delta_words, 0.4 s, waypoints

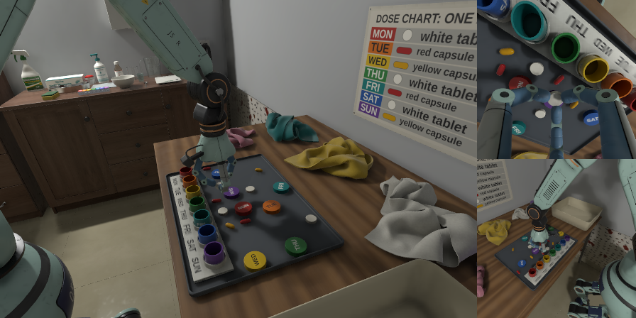R -72 388 570, 0 100 0, -38 0 93, 19, tips 0 -19 132, 14 8 132, -15 9 132. Camera 1220, -3 48 88, 100 6 0

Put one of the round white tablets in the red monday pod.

R left 75 up 4 away 73 tipaway 0 close 15t500503498i497497498m503497498
